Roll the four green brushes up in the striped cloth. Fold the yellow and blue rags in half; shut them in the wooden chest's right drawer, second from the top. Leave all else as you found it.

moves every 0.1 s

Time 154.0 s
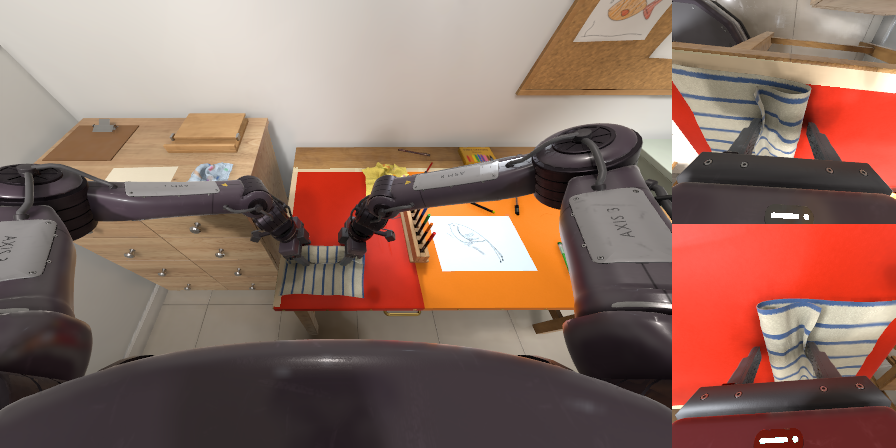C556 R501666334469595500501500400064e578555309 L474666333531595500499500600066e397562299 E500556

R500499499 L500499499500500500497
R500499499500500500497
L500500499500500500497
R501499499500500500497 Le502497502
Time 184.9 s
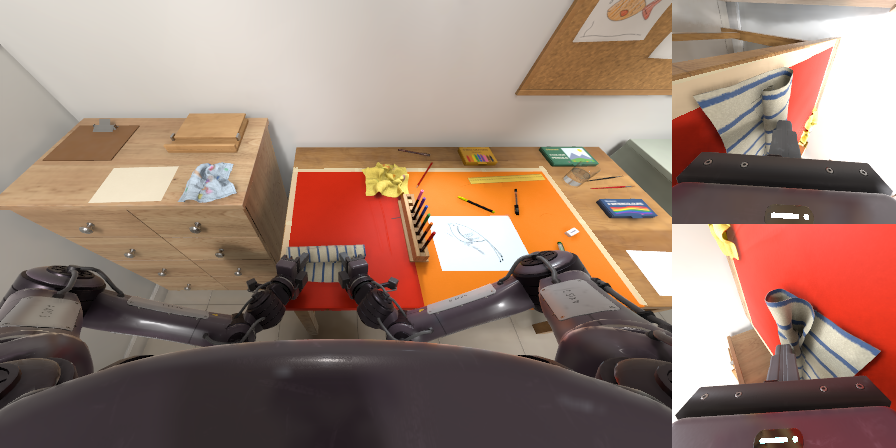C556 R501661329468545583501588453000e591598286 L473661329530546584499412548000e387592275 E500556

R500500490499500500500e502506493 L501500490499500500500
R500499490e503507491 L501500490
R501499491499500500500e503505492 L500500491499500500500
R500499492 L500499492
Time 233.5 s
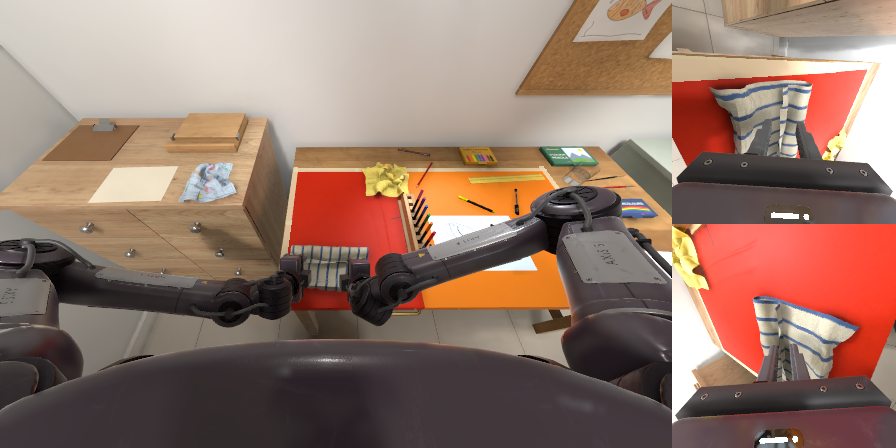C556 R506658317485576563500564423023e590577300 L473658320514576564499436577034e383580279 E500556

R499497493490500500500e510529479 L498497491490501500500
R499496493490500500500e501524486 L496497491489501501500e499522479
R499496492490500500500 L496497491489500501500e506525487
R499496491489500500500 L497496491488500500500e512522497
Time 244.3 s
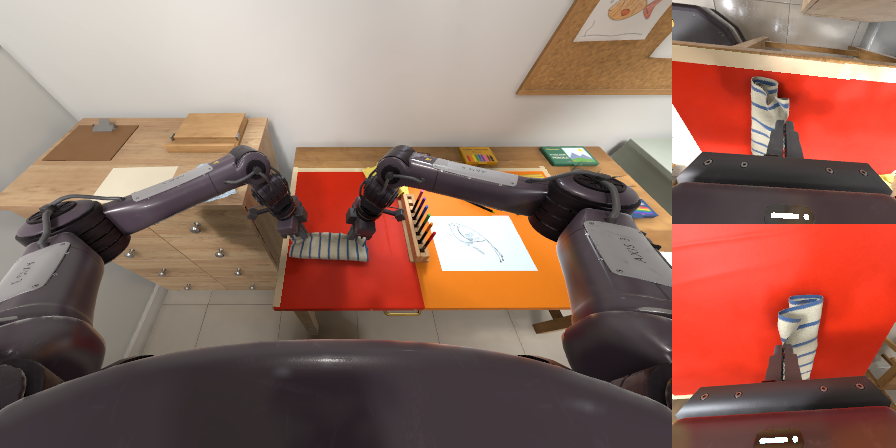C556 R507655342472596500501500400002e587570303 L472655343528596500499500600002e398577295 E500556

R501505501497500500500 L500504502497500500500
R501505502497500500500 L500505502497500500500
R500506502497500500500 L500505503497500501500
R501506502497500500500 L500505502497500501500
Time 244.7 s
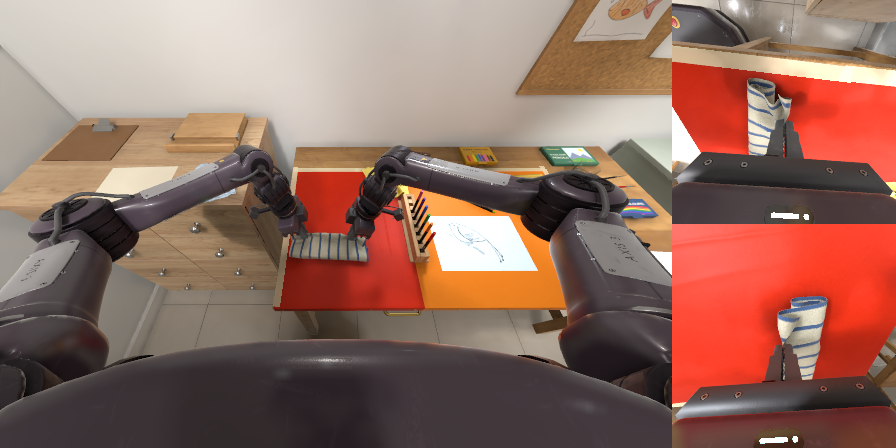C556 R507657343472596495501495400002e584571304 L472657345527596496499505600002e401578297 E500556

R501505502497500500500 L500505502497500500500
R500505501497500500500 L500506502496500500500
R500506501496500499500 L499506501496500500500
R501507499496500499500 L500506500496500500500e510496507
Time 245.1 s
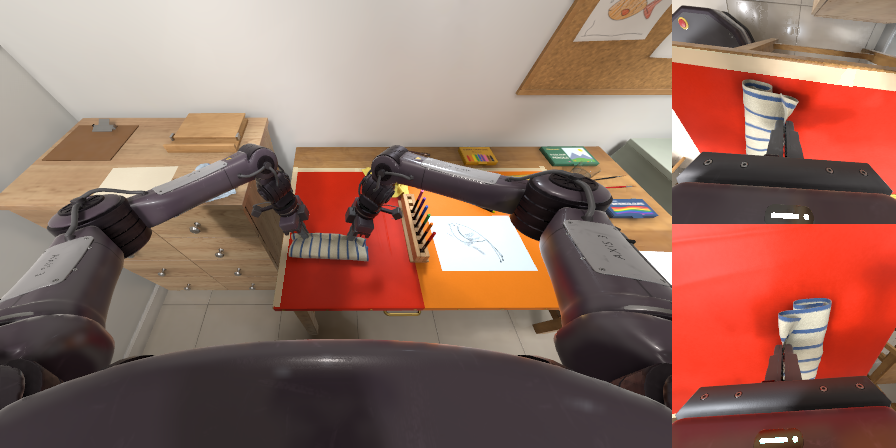C556 R507660344472596490501490401002e581572306 L472660346527596490499511599002e405578299 E500556

R501507498496500500500 L500506499496499500500e510495507
R501506497496500500500 L500506498496499500500e510496507
R501506497496500500500 L500507497496500500500e511497507
R500507497496500500500 L499506497496500500500e511497507
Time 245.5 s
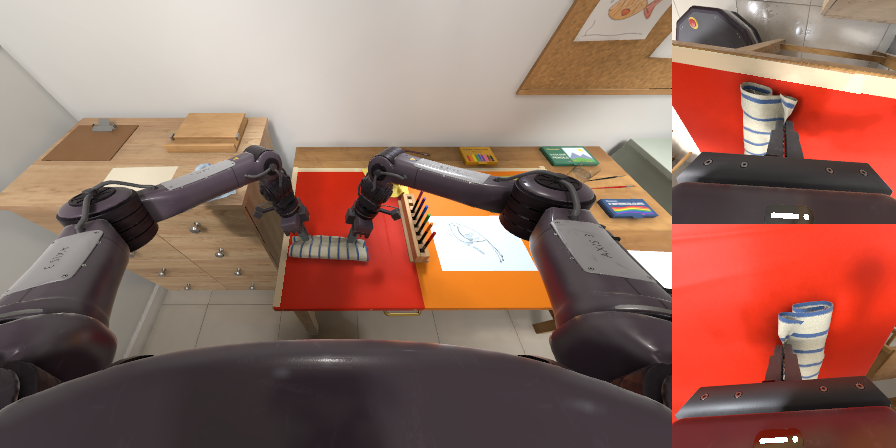C556 R507663343473595484501483401002e578573307 L472664346528595484499517599002e408576302 E500556

R500505498497500500500 L500504498497500500500e510498506
R501503498497500500500 L500503498498500500500e509497506
R501501498 Le506500503
hold
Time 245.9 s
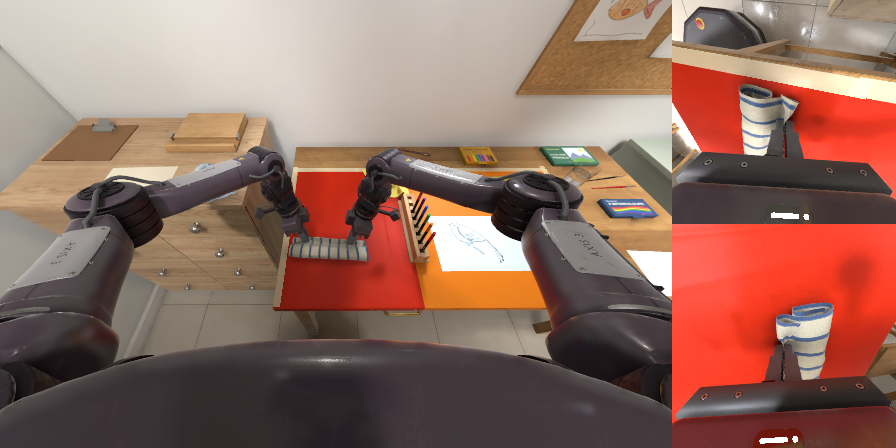C556 R507666343472594480501479402002e575574307 L472665345528594481499521598002e410575303 E500556

hold
hold
R501499499500500500514 L500500499500500500514
hold
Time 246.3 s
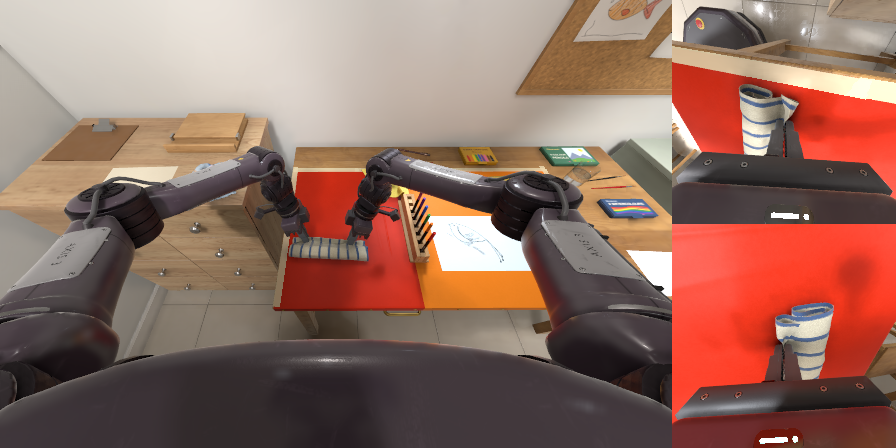C556 R507666343472594480501479402002e575574307 L472665345528594481499521598002e410576303 E500556

hold
hold
hold
hold
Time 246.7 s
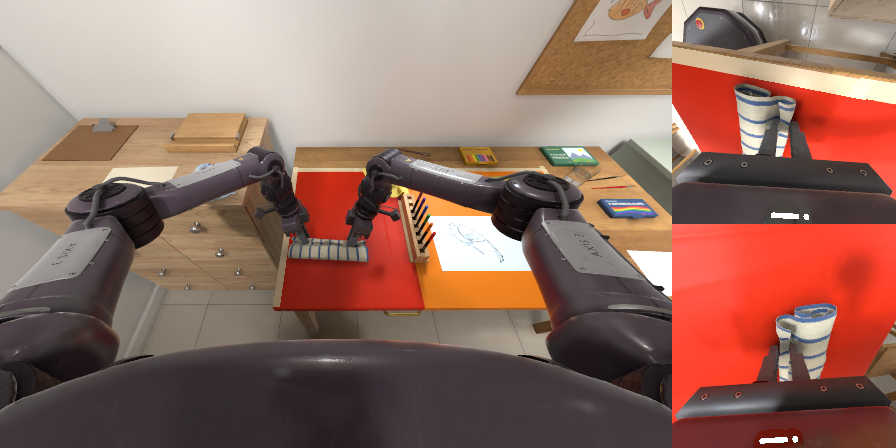C556 R508666343473594480501479402016e575574307 L472665345528594481499521598016e410576303 E500556

hold
R499499502 L500498501
R500498504 L500498504e508494506
R500498503 L500498503
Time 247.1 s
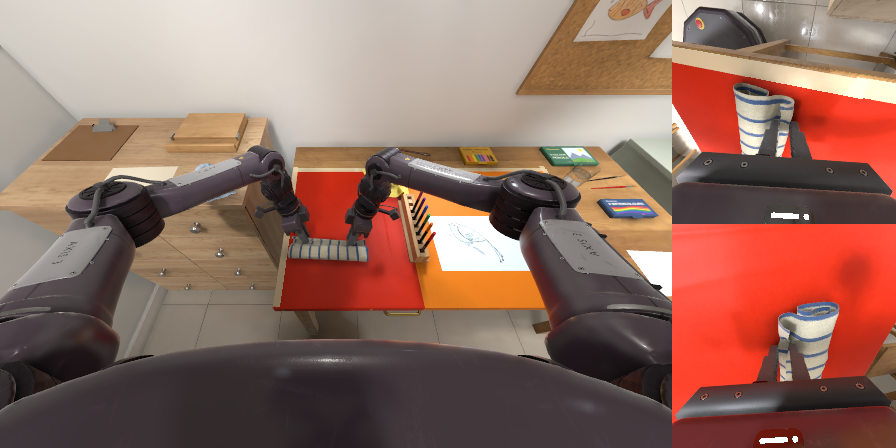C556 R507665344473594480501479402016e574574308 L472665346528594480499521598016e411575304 E500556

hold
hold
hold
hold
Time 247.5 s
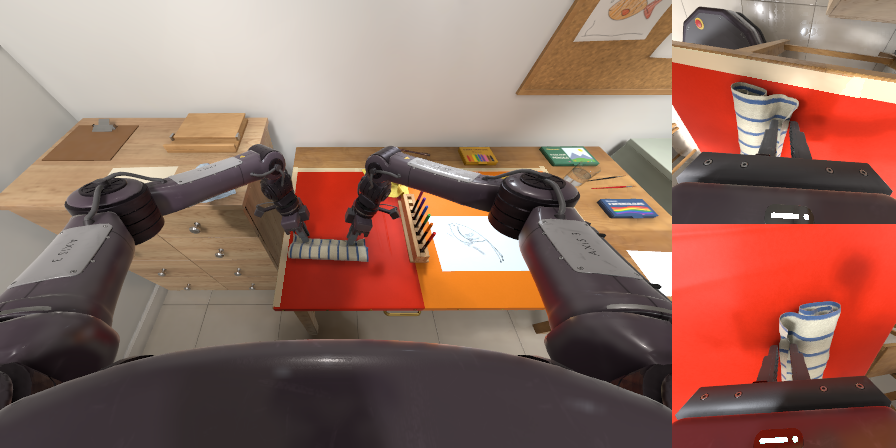C556 R507665345473594480501479402016e574574308 L472665347528594481499521598016e411574304 E500556

hold
hold
hold
R500497499 L501497499
R500495499501500500500 L501495500e504493504
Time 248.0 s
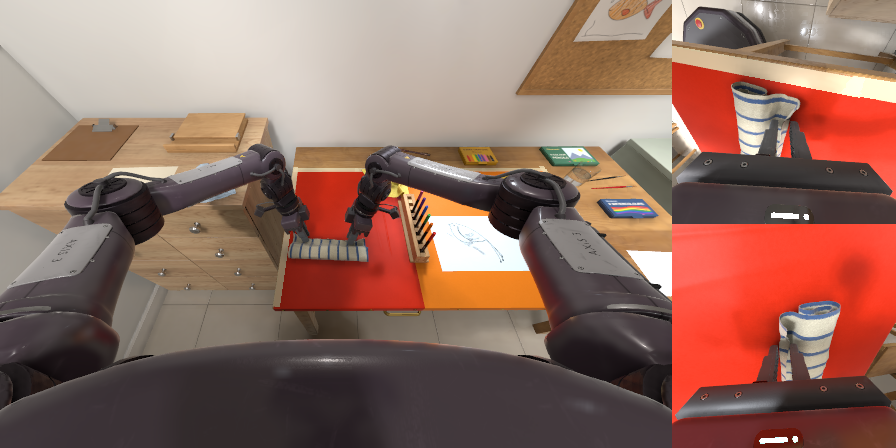C556 R507665345473594480501479402016e574574308 L472664347528594480499521598016e411574304 E500556

R500492500 L501492501501501500500
R500490501502500500500 L501490501
R499488500502500500500 L501488499502500500500
R499487498502500500540 L502487498503500500539
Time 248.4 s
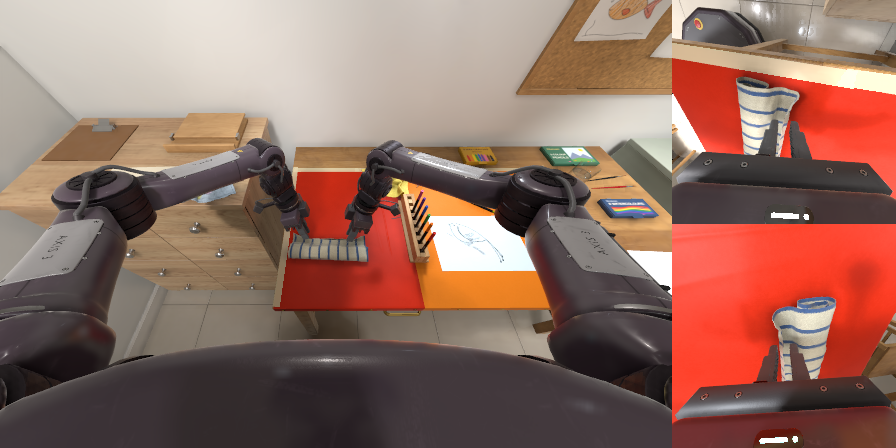C556 R507660345473595482501482402016e576572307 L473660347528595483499518598016e410571304 E500556

R498488496503500500540e505492500 L502488496503500500500
R497490494504500500540 L502490493504500500500
R496492491504500500537 L504493490504500500500
R495494489504500500500 L504495488504500500500
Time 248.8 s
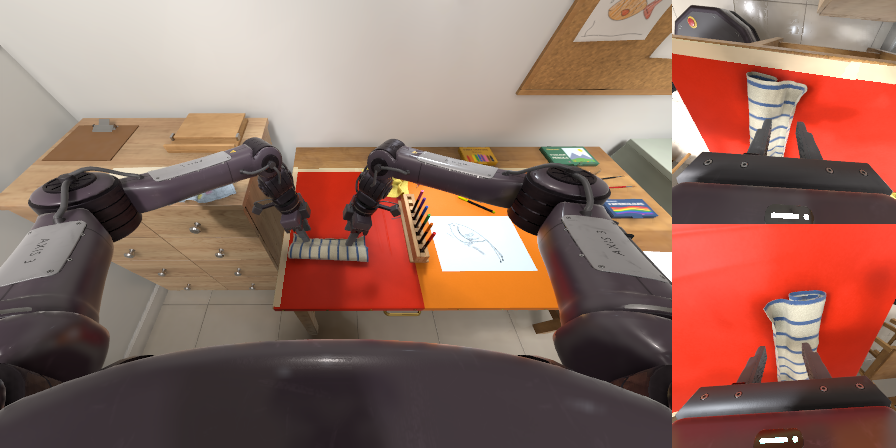C556 R505656342473595488501488401056e580570307 L474657344528595488499513599042e405570302 E500556

R496497488505500500500 L504496487505500500500
R497498487505500500500 L504498486505500500500e490497495
R498500487505500500500 L503500486504500500500e492500495
R498502487504500500500 L502501487504500500500e493502495
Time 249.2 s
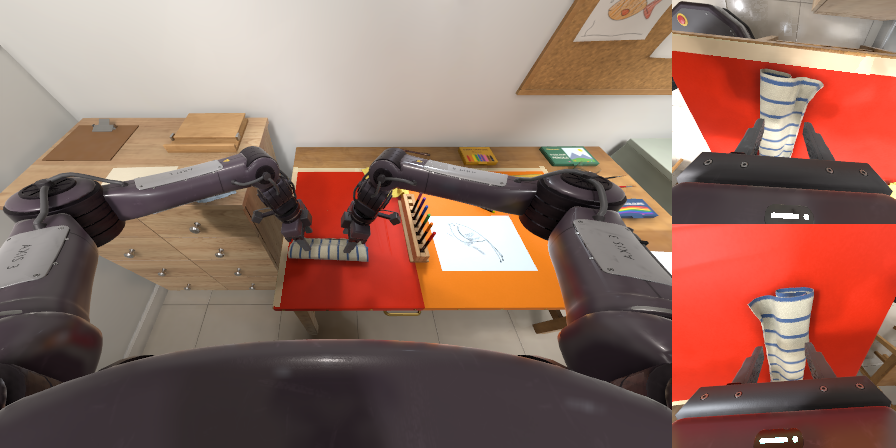C556 R504656337473596495501495400058e584570305 L475656339528596495499505600055e400569300 E500556

R499503488504500500500 L501504488504500500500
R499503490503500500500 L500504490504500500500
R500503493502500500500 L500503492
R500502495502499500500 L500502494501500500500
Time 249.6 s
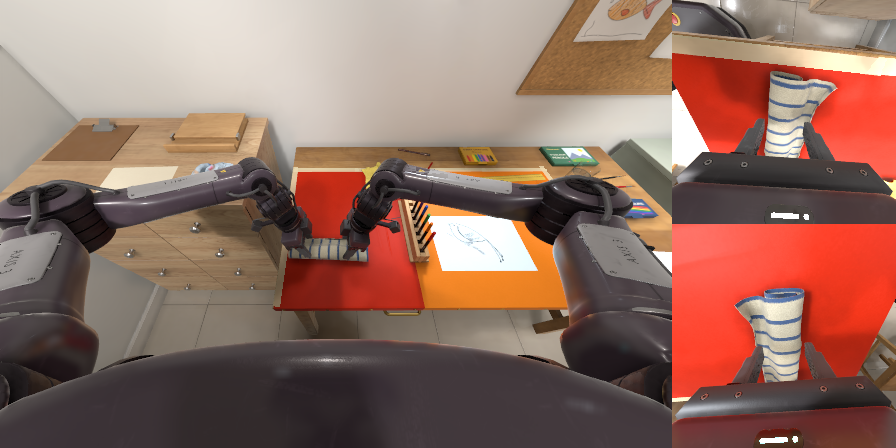C556 R504658334473596500501500400058e587572303 L476658335527596499499501600055e397570297 E500556

R501501497 L500501497501500500500
hold
hold
R500501499 L500501499
R500504499 L500503499
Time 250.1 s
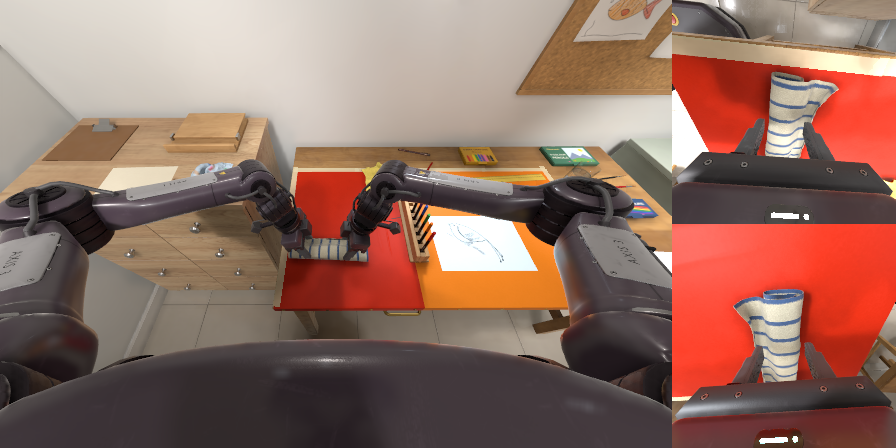C556 R504658334473596500501500400058e587572303 L475658335527596500499500600055e396570297 E500556

R500506499 L500506499
R500508499 L500508499
R500509499500501501500 L501508499
R500508499 L501508499
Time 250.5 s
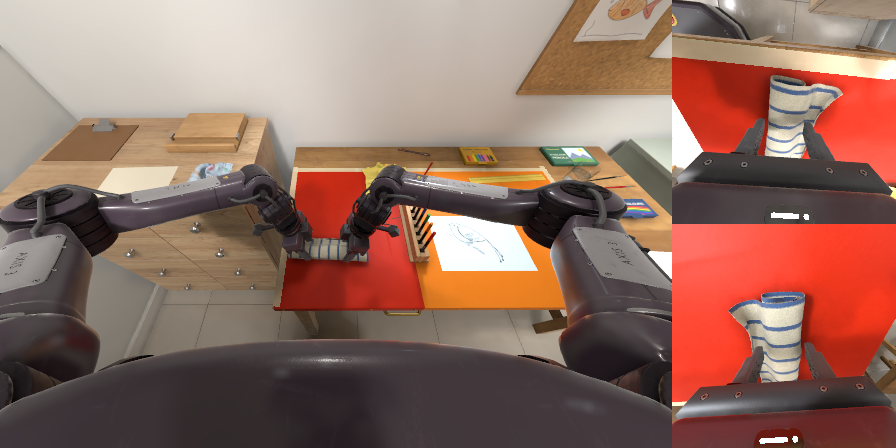C556 R503662333472596500501500400058e587574302 L476662335528596500499500600055e397572297 E500556

R501508499 L500509499
R500508499 L500508499
R500507499 L500506499
R500504499 L500504499
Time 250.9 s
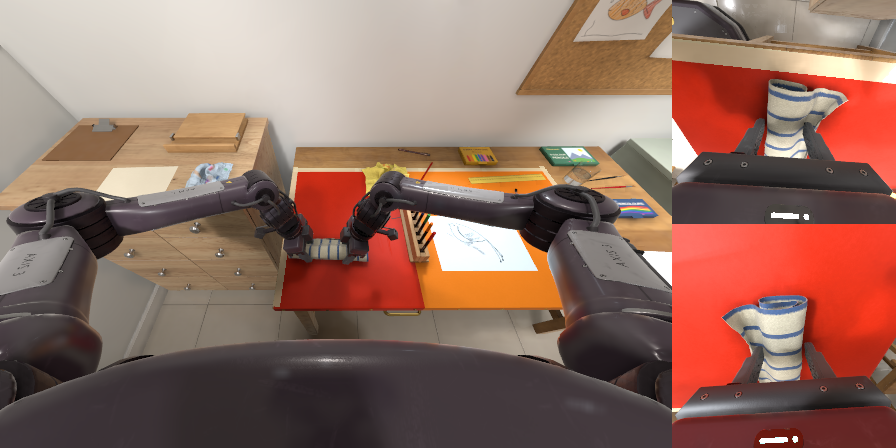C556 R504666333472596500501500400058e586576302 L476665335527596500499500600055e398574297 E500556

R500502499 L500502499
hold
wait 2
R500499499500500500494 L500499499500500500494
hold
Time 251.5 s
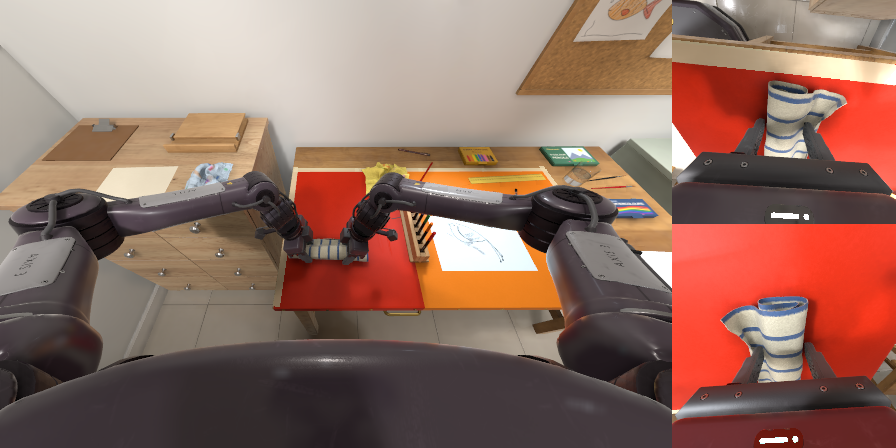C556 R503666333472596500501500400058e586576302 L476666335528596500499500600055e398574297 E500556

hold
R501499499500500500496
hold
hold
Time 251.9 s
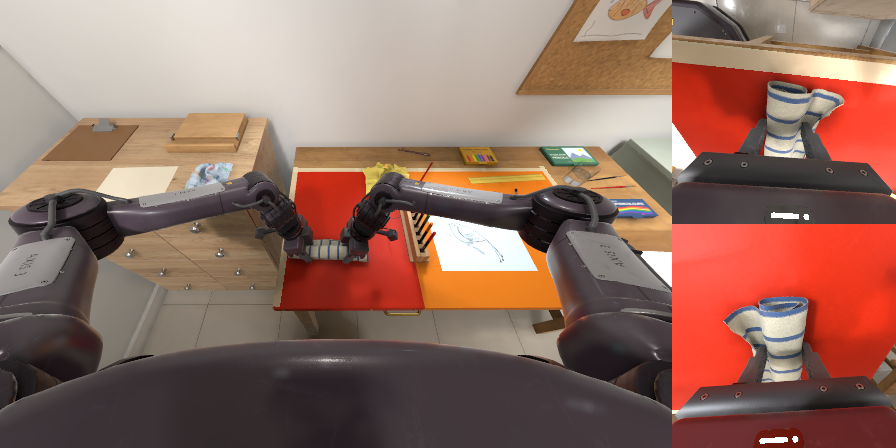C556 R504666333472596500501500400049e586576302 L475666335528596500499500600049e398574297 E500556

hold
hold
hold
hold
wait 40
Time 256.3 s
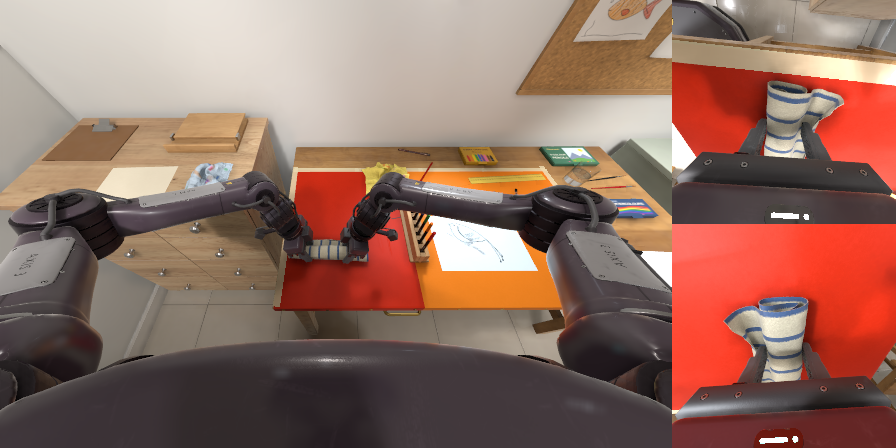C556 R504666333472596500501500400049e586576302 L475666335528596500499500600049e398574297 E500556

R500500499500500500494 L500500499501500500494
hold
hold
R500499499500500500496
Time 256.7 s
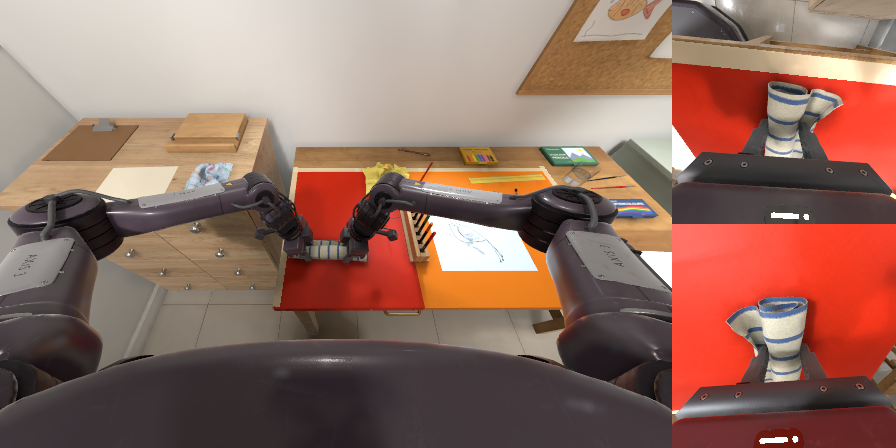C556 R503666333472596500501500400041e586576302 L475666335528596501499500600043e398574296 E500556

L500499499500500500497
hold
hold
hold
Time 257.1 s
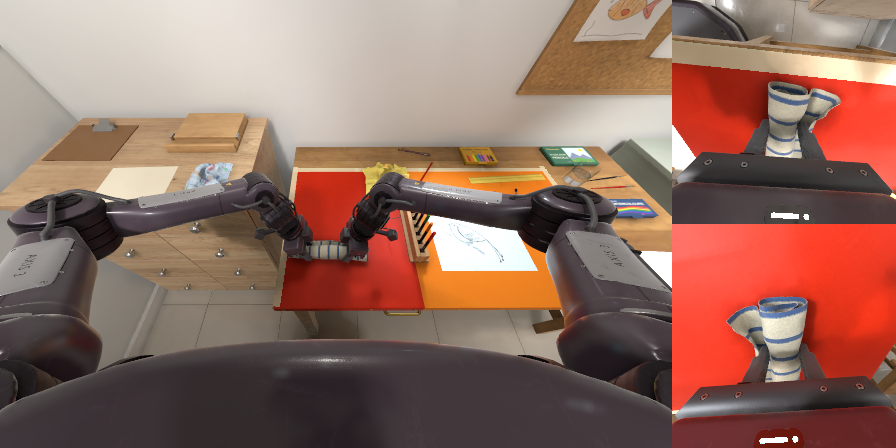C556 R503666333472596500501500400041e586576302 L475666335528596500499500600040e398574296 E500556

R500499499500500500494 L501499499500500500494
hold
R500499499500500500497
hold
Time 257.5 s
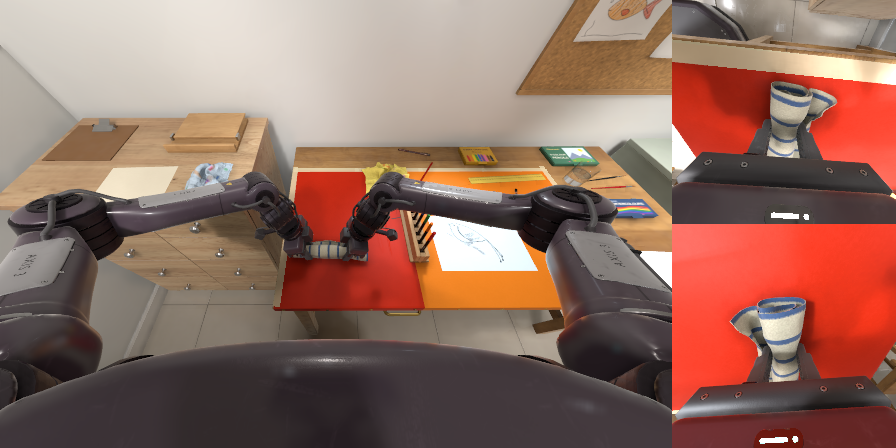C556 R503666333472596499501500400033e586576302 L476666335528596500499500600034e398574296 E500556

R501500499500500500494 L500499499500500500494
hold
hold
L500500497
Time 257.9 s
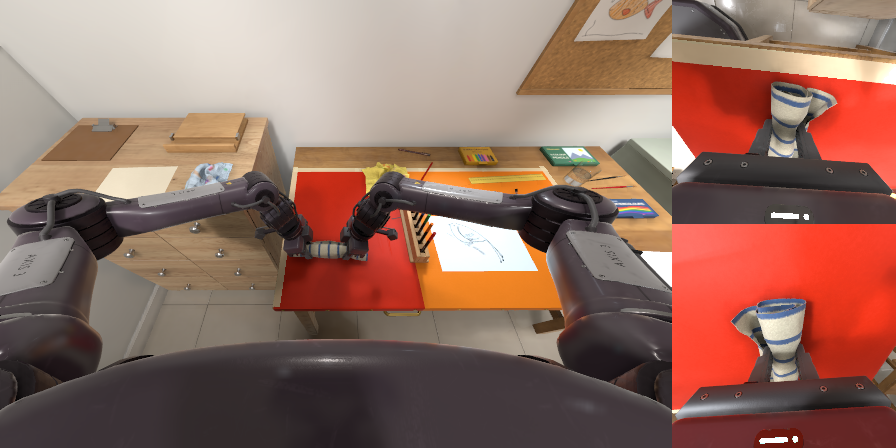C556 R503666334472596500500500400031e586576302 L476666335528596501499500600032e398574296 E500556

R500500496 L500500497500500500496
R500500496500499500508
hold
hold
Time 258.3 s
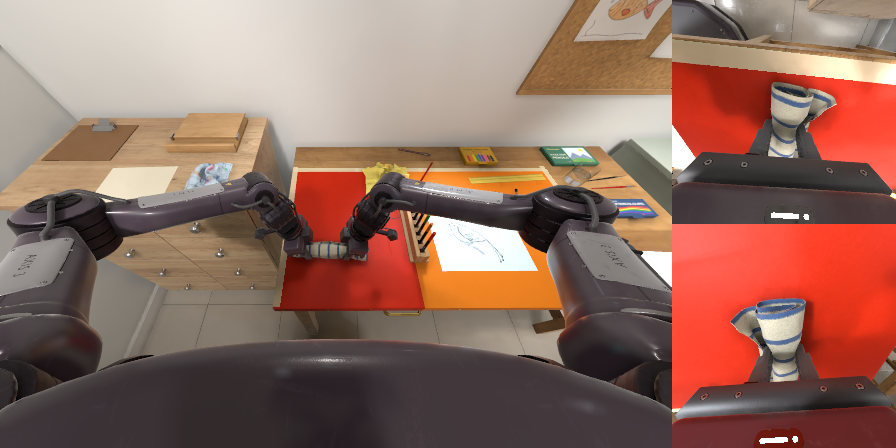C556 R503666334472596501501501400031e586576302 L476666335528596501499499600032e397574296 E500556

R500500497499500500500
hold
hold
hold
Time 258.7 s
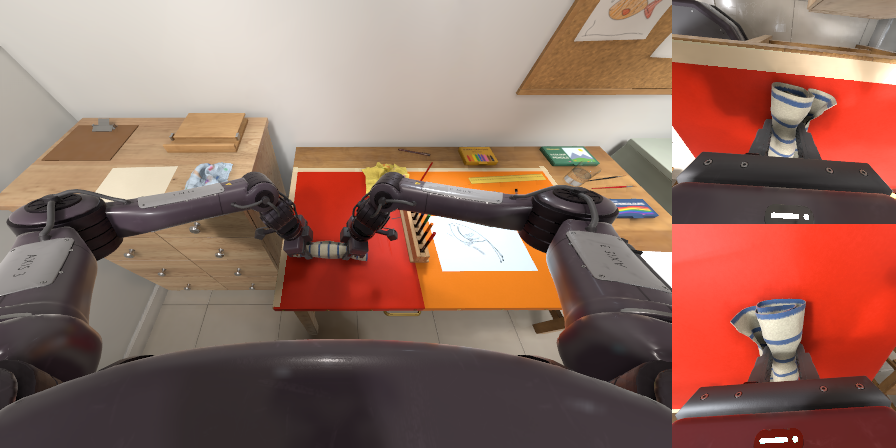C556 R503666334472596500500501400031e586576302 L476666335528596501499499600032e397574296 E500556

hold
hold
hold
hold
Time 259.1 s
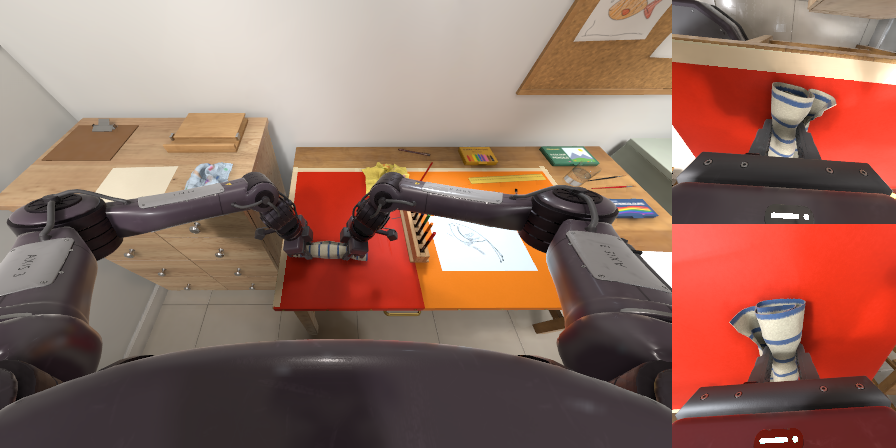C556 R503666334472596500500500400031e586576302 L476666335528596501499500600032e397574296 E500556

hold
hold
hold
L500499499500500500508
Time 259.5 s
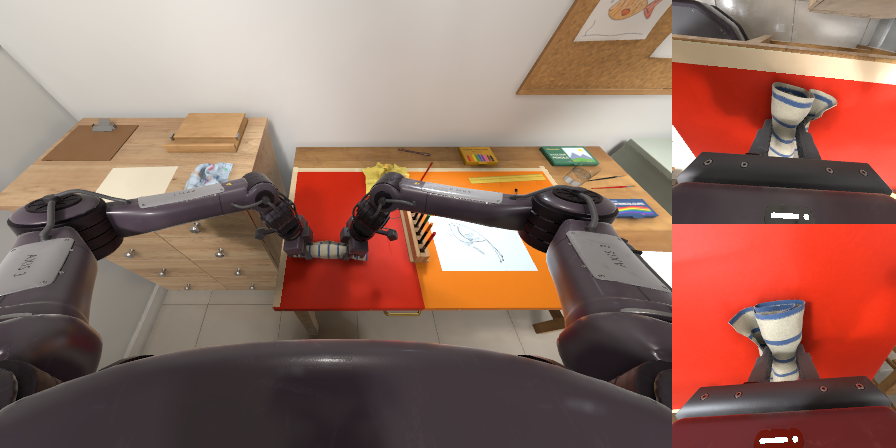C556 R503666334472596500500500400031e586576302 L476666335528596500499500600032e398574296 E500556

hold
hold
hold
hold
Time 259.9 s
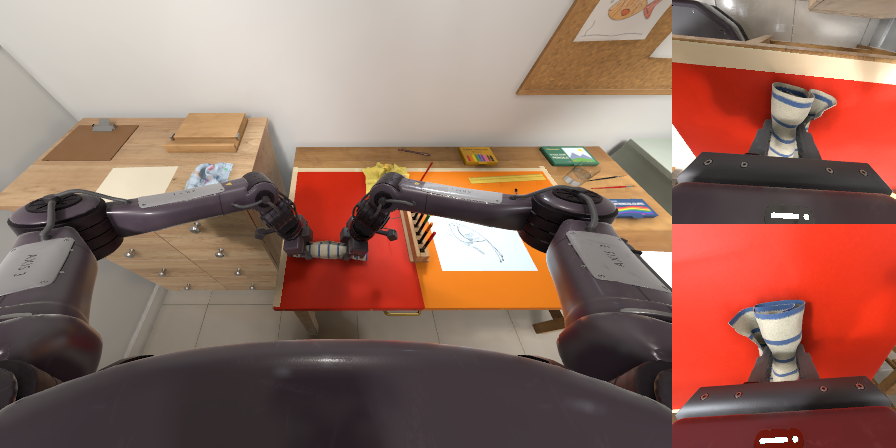C556 R503666334472596500500500400031e586576302 L476666335528596500500500600032e398574296 E500556

hold
hold
hold
hold
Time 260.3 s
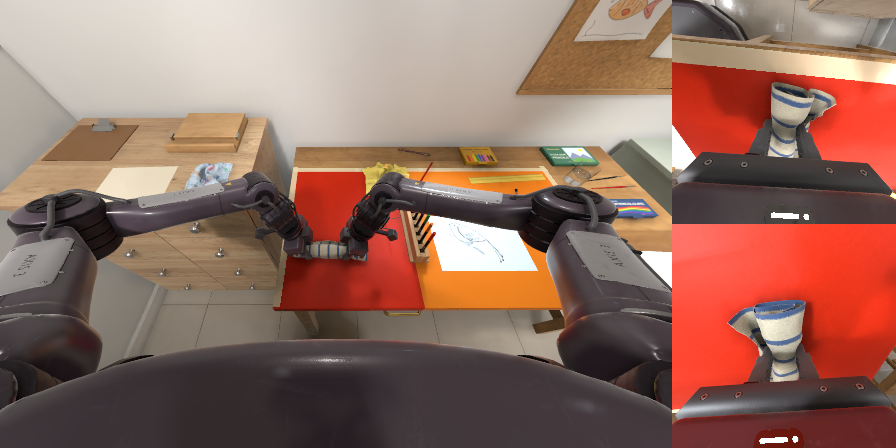C556 R503666334472596500500500400031e586576302 L476666335528596500500500600032e398574296 E500556

hold
hold
hold
hold
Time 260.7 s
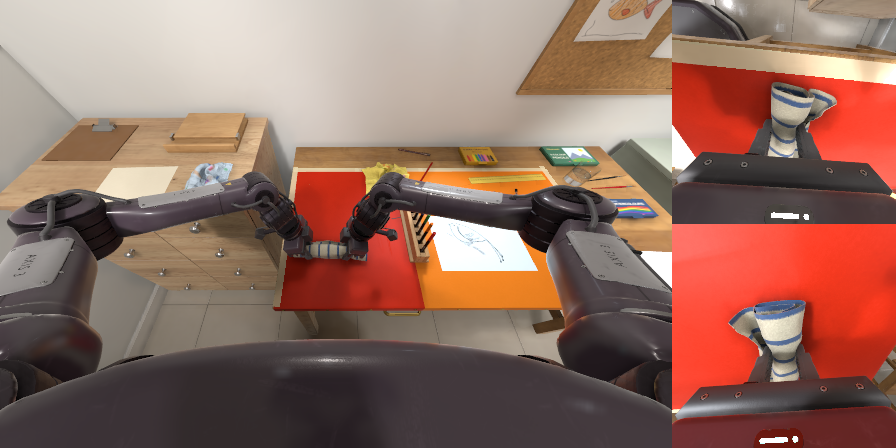C556 R503666334472596500500500400031e586576302 L476666335528596500500500600032e398574296 E500556

hold
hold
hold
hold
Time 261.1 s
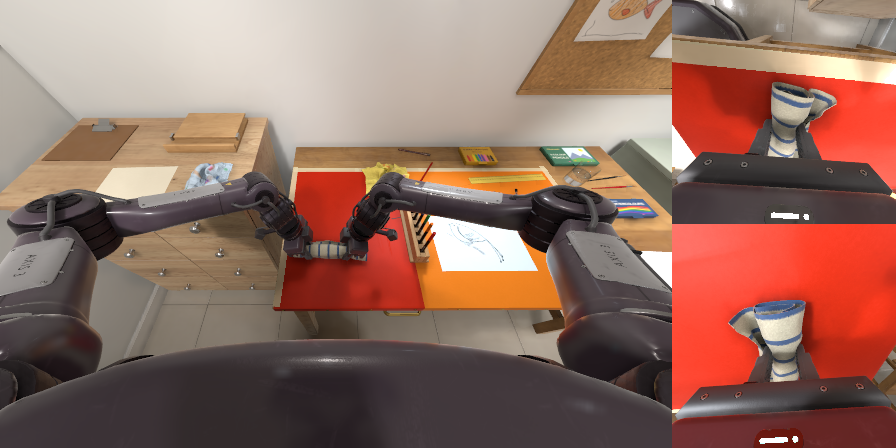C556 R503666334472596500500500400031e586576302 L476666335528596500500500600032e398574296 E500556

hold
hold
hold
hold
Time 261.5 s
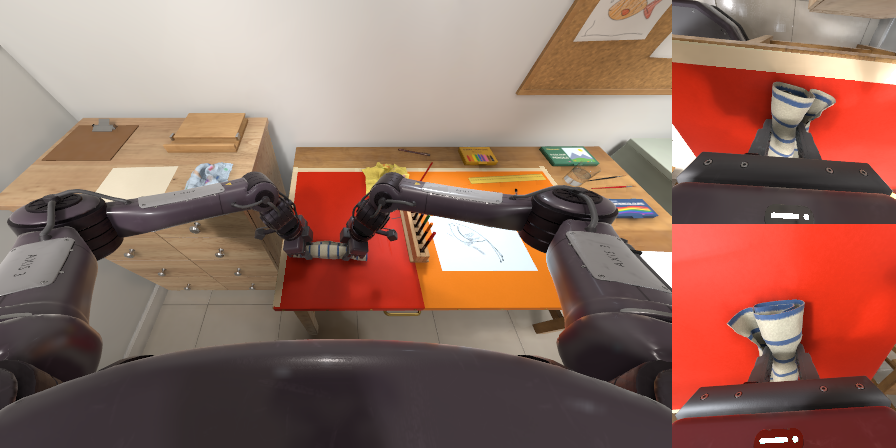C556 R503666333472596500500500400031e586576302 L476666335528596500500500600032e398574296 E500556

hold
hold
hold
hold
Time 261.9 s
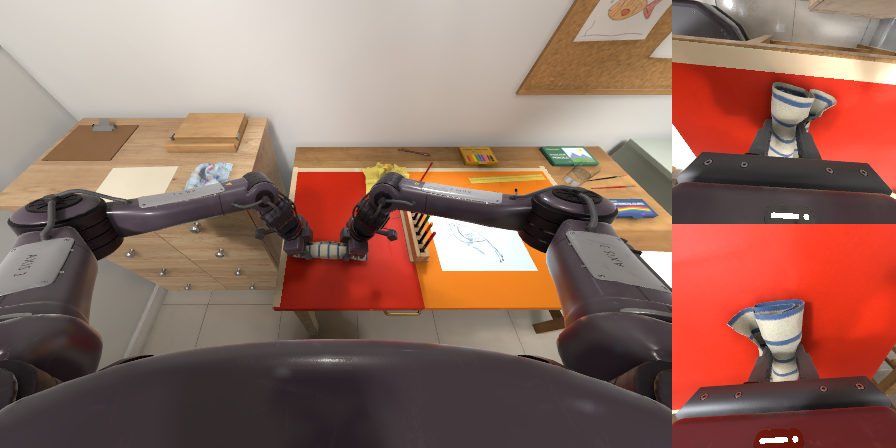C556 R503666333472596500500500400031e586576302 L476666335528596500500500600032e398574296 E500556

hold
hold
hold
hold
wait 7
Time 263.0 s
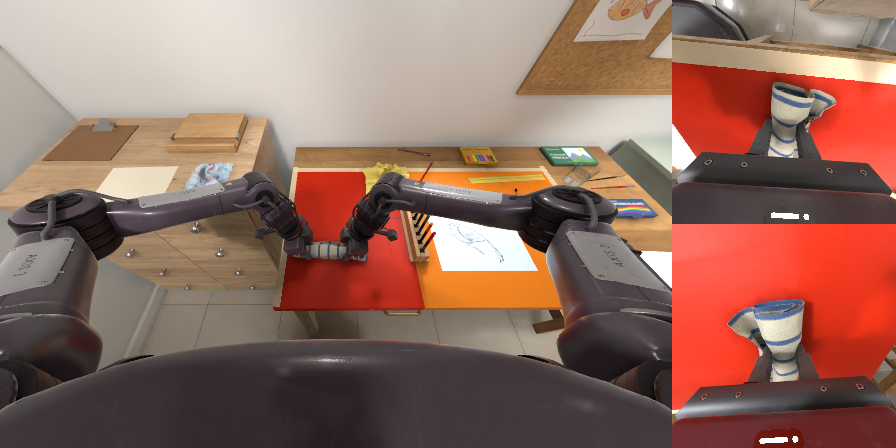C556 R503666334472596500500500400031e586576302 L476666335528596500500500600032e398574296 E500556

R501497498 L500497499
R501495498 L500495498500499501500
R501493497 L500493496
R501492495 L500493495
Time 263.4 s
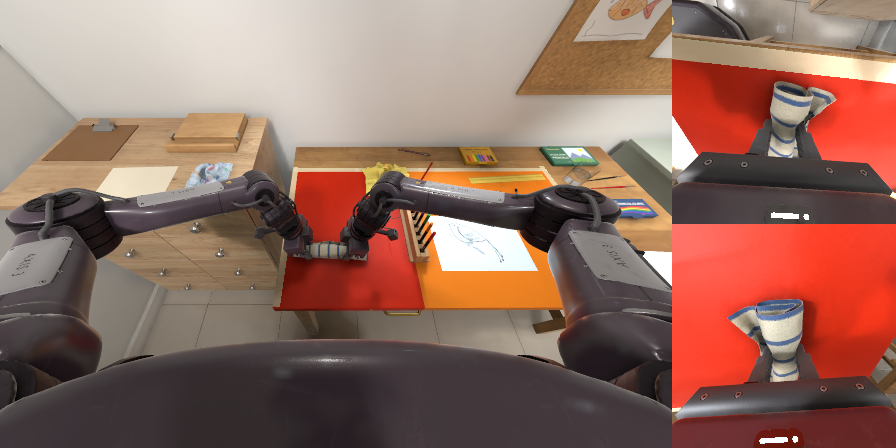C556 R504664333472596500500500400031e587575302 L476664334527596500499500600032e397573296 E500556

R500492492500499500500 L499492492
R500491489 L499491489
R501492488 L500493487
R501495487 L500495487
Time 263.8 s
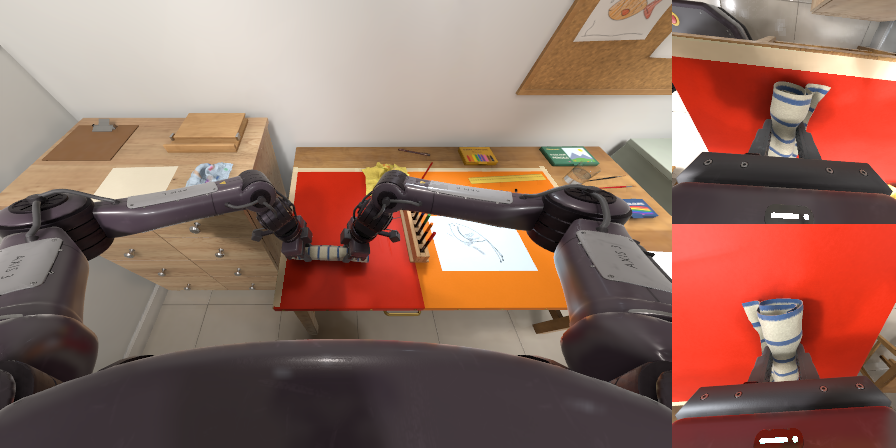C556 R504661329472596500501500400031e589574301 L476661330527596500499500600032e395573295 E500556

R500497485 L500497486
R500497483 L500498484
R501497483 L501498483
R500498484e502498499 L501497484
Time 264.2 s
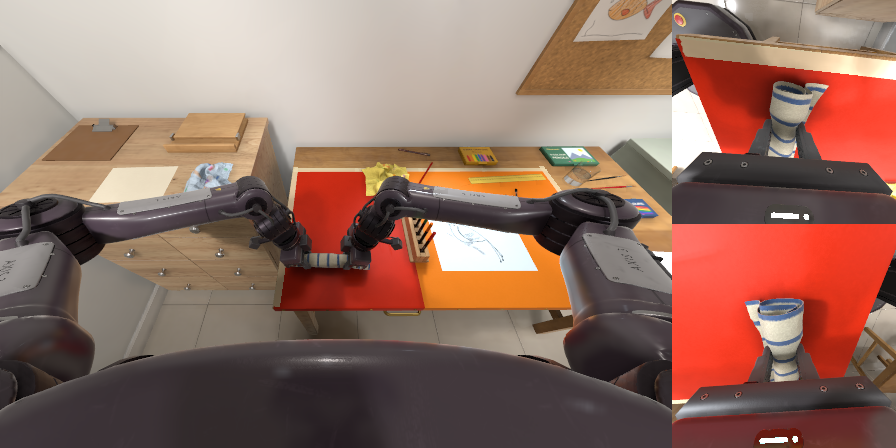C556 R504660323472596500501500400031e591575300 L476660324527596500499500600032e393573293 E500556

R500498484 L500497484
R500497485 L500498485
R501498486 L501498487
R501498488 L501498489
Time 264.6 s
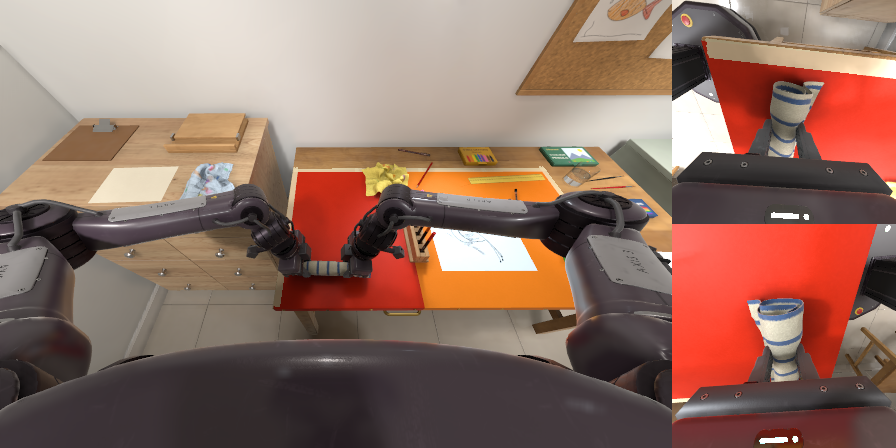C556 R504660317472596500501500400031e593575299 L476660317527596500499500600032e391573291 E500556

R500499491 L500498491
R500499494 L500499494
R500499496 L500499497
hold
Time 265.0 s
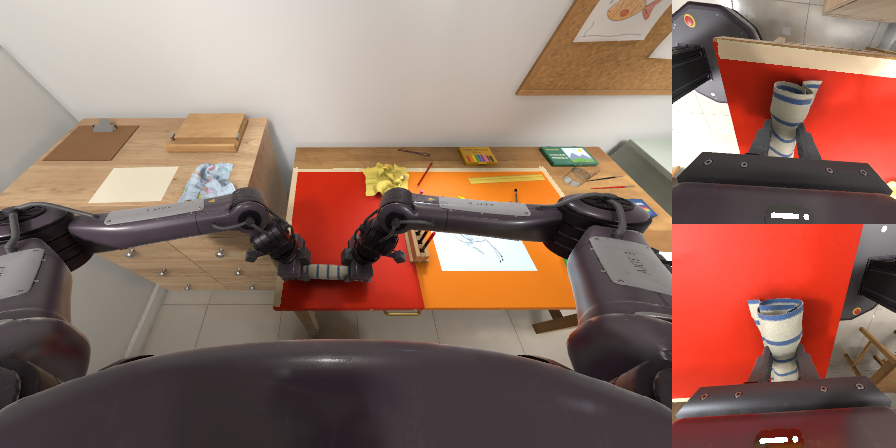C556 R504659314472596500501500400031e593575298 L476659315527596500499500600032e390573290 E500556

L500499499
hold
hold
hold
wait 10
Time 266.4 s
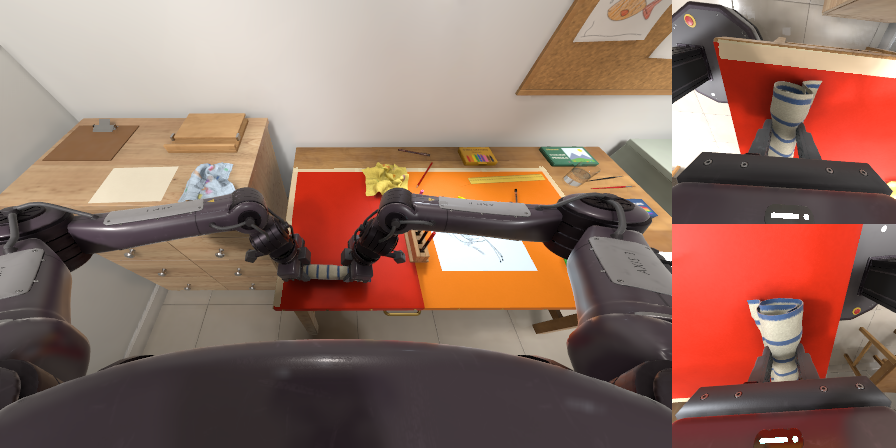C556 R504659314472596500501500400031e593575298 L476659315527596500499500600032e390573290 E500556

hold
hold
hold
hold
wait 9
